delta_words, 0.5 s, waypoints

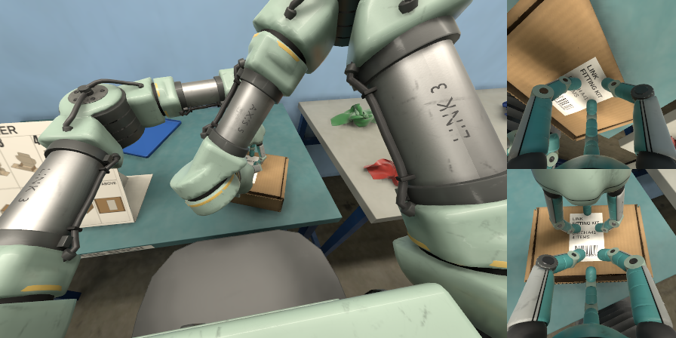R -26 364 308, 17 72 67, 75 35 -57, 24, tips 0 -19 147, 17 10 147, -19 10 146. L -11 396 400, 0 100 1, 22 -1 98, 36, tips 0 26 147, 23 -13 147, -23 -13 147. Base. Head -8 48. Camera 490, 0 75 67, 100 0 0

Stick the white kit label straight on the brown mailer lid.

R right 98 up 41 near 56 tipnear 20 tipleft 5 close 2t500500500i500501500m502499500 L left 1 down 8 tipnear 1 open 9t500503501i504498501m496499502 B500500500
